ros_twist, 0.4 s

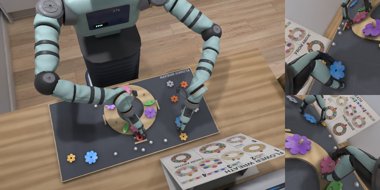R 545 1 39, 0 0 -100, 93 37 0, 46, tips 12 10 105, 20 68 105, 5 68 105. L 582 215 29, 0 0 -100, -83 56 0, 63, tips 12 -1 105, 20 -77 105, 5 -78 105. Base. Camera 848 -120 1128, -38 17 -91, 30 95 5

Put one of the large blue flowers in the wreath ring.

right_twist: {linear: {x: 0.001, y: 0.000, z: -0.004}, angular: {x: 0.00, y: 0.00, z: 0.00}}
right_gripper: {position: 0.031}
right_thumb: {thumb_x: 0.003, thumb_y: 0.000, thumb_z: 0.000}
right_index: {index_x: 0.000, index_y: 0.000, index_z: 0.000}
right_middle: {middle_x: 0.000, middle_y: 0.000, middle_z: 0.000}
left_twist: {linear: {x: -0.001, y: -0.002, z: -0.004}, angular: {x: 0.00, y: 0.00, z: 0.00}}
left_gripper: {position: 0.063}
left_thumb: {thumb_x: 0.000, thumb_y: 0.000, thumb_z: 0.000}
left_index: {index_x: 0.000, index_y: 0.000, index_z: 0.000}
left_middle: {middle_x: 0.000, middle_y: 0.000, middle_z: 0.000}
cmd_vel: {linear: {x: 0.000, y: 0.000}, angular: {z: 0.000}}
